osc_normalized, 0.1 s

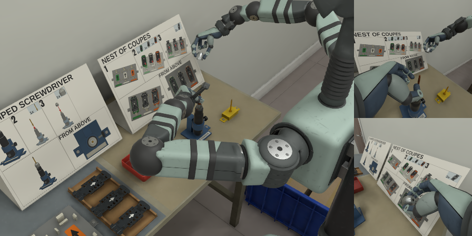R 628 -173 194, -22 60 -77, 94 35 1, 21, tips 12 22 104, 20 55 105, 5 55 105, -8 37 47. L 480 9 188, -14 -78 -62, -99 17 1, 7, tips 14 -25 91, 15 -54 92, 5 -36 62, -8 -34 56. Base. Camera -213 866 1114, 50 -54 -68, -73 -68 1

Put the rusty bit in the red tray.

[0.000, 0.000, 0.000, 0.000, 0.000, 0.000, 0.86, 0.000, 0.000, 0.000, 0.000, 0.000, 0.000, 0.000, 0.000, 0.000, 0.000, 0.000, 0.000, -0.002, -0.019, -0.005, 0.000, 0.000, 0.000, 0.80, 0.000, 0.000, 0.000, 0.000, 0.000, 0.000, 0.000, 0.000, 0.000, 0.000, 0.000, 0.000, 0.000, 0.000, 0.000]
